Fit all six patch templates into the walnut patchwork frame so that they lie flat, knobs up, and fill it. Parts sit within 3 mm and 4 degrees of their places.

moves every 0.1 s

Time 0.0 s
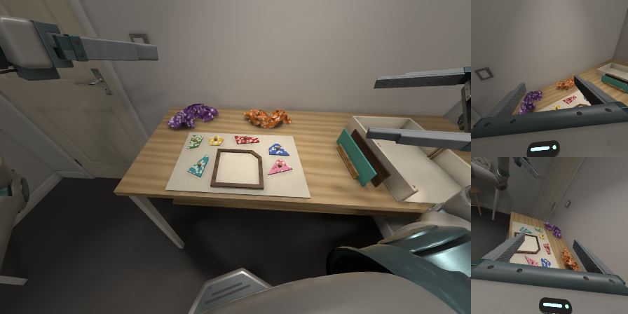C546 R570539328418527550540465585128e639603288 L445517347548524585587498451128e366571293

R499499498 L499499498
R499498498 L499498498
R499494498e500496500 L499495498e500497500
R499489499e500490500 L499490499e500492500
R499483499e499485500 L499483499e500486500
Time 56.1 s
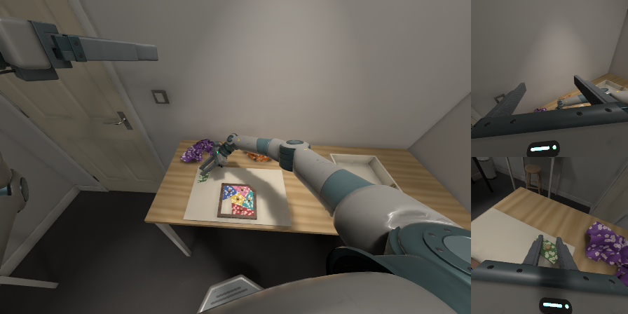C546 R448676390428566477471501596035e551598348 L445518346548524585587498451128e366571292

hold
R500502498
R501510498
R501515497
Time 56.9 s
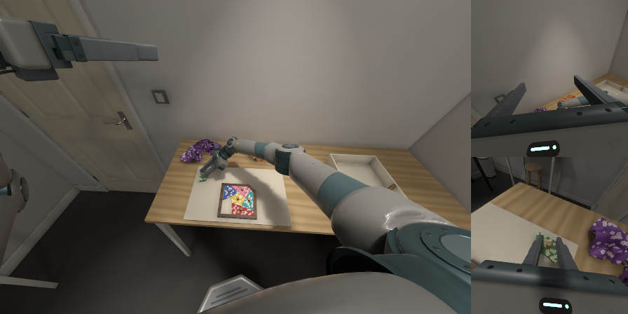C546 R448682390428565477470500596035e548601346 L445518346548524585587498451128e367571292

R501499499
R501499499500500500474
hold
hold
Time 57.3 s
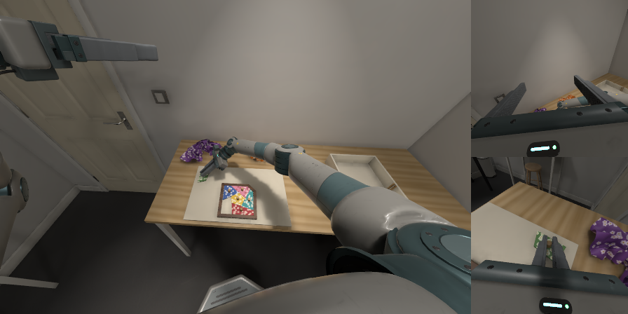C546 R448682390428566478470500596013e547601346 L445518346548524585587498451128e366571292

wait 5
R502499498
hold
hold
hold
R501489498
R502479497500502500500
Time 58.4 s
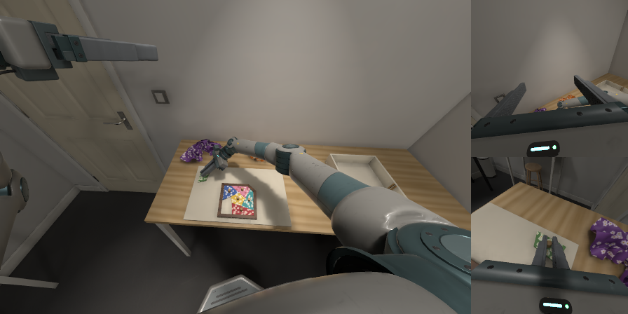C546 R448682390428566477470500596013e548601346 L445518346548524585587498451128e367571292

R503468496500507500500
R506463493500513500500
R508468490500518500500e550473511
R510479488499521500500
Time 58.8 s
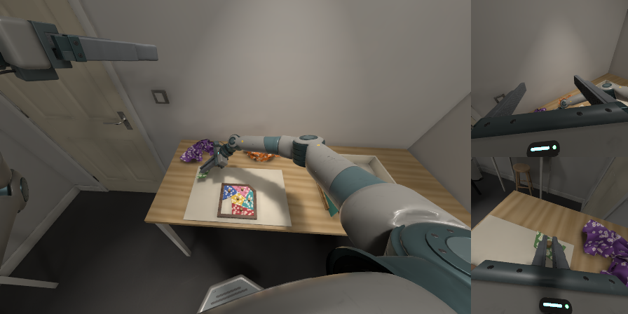C546 R450672389426566487483500598013e563594349 L445518346548524584587498451128e366571292

R510490486499522500500
R509496487499521500500
R507497488499519501500
R505498490499515501500
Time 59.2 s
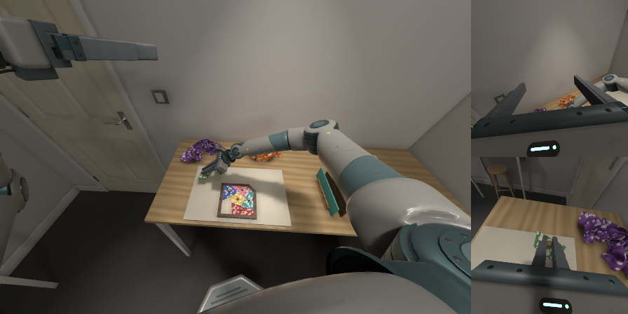C546 R453669385425566507509500600013e571582353 L445517347548524584587498451128e366571292

R503498490498511501500
R502499489498508500500
R505498493499508499500
R507498496500509499500e453451508
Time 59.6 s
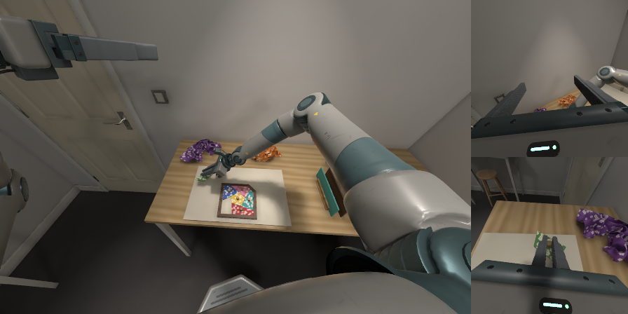C546 R453669382426566513519502598013e560562358 L445517346548524585587498451128e366571292

R509498497500510499500e471469503
R509499495500513499500e483487501
R509499493500515499500e493493500
R510500491500518499500e494498500
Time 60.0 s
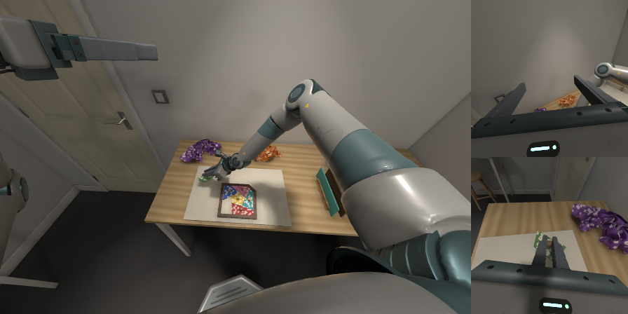C546 R456669381428566522531502595013e552553359 L445517346548524585587498451128e367571292

R511500489500521499500e494500500
R512501488499523499500e492505499
R513500488499525499500e495511499
R513499488499525500500e501517499
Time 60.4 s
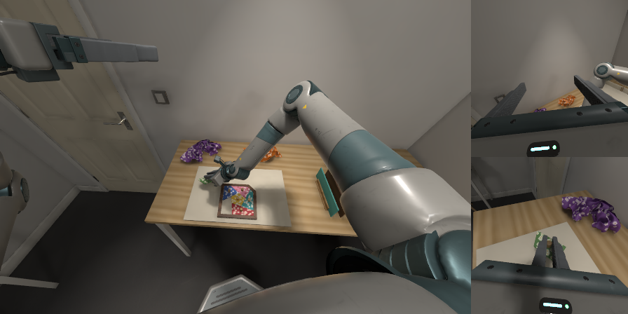C546 R459669378437567539554503584013e550554359 L445518346548524585587498451128e367571292

R515501486499525500500e505528498
R515500486500524500500e508534497
R514499487500524500500e504531497
R514500487499524500500e494528496
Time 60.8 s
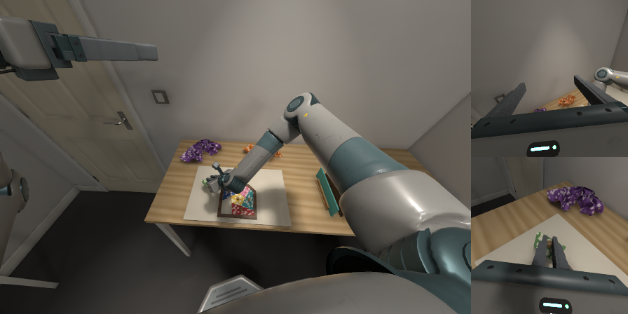C546 R463669374450567554576503566013e552563359 L445518347548524585587498451128e366571292

R513499487499525500500e487524496
R513499486499525500500e480522495
R513499486500525500500
R513500486500525500500
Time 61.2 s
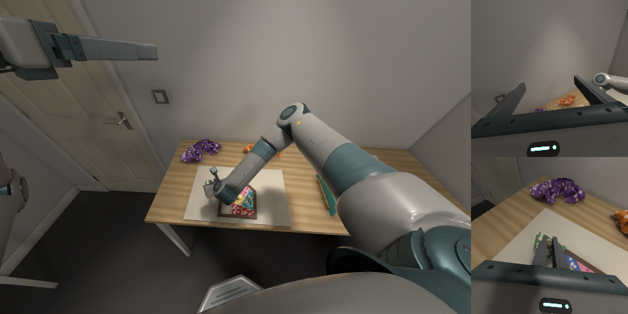C546 R468669369470568567592504538013e548570357 L445517347548524585587498451128e367571292

R513499486500524500500
R513499486500524500500
R514499486500524500500
R514499485500525500500
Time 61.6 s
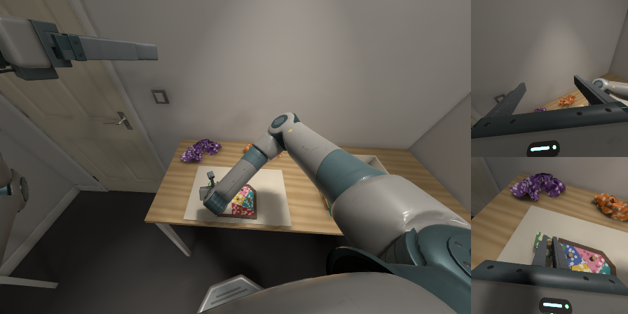C546 R472669365489569572599504511013e541577355 L445517347548524585587498451128e367571292

R514499485500525501500
R513499485500525501500
R514500485500525501500
R514500485500524500500
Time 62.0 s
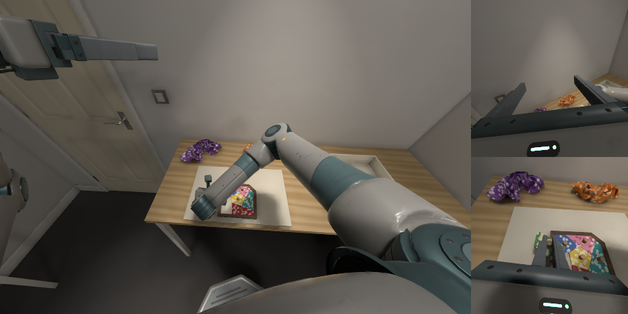C546 R477669360510569572598505482013e536585352 L445517347548524585587498451128e367571292

R514499485500524500500
R514499484500524500500e483511492
R513499484500525501500e478501494
R513499484500525501500e475492497
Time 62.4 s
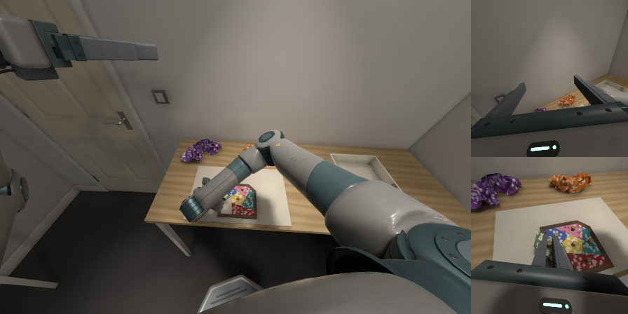C546 R481669355529569566589505455013e531590349 L445518347548524585587498451128e367571292

R513499484500525501500e474487498
R514499484500524501500e476485499
R514499484500524501500e477483499
R514499484499525501500e478482499
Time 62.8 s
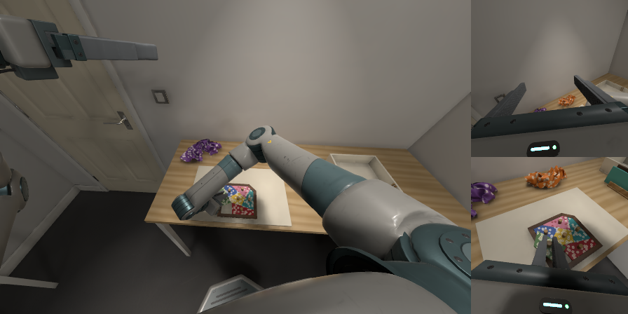C546 R485669350545569556574506433013e523585348 L445517347548524585587498451128e367571293

R513500484499525501500e480482499
R512501484500524501500e481484498
R511504485500522500500e485488498
R509507488500517500500e487492497
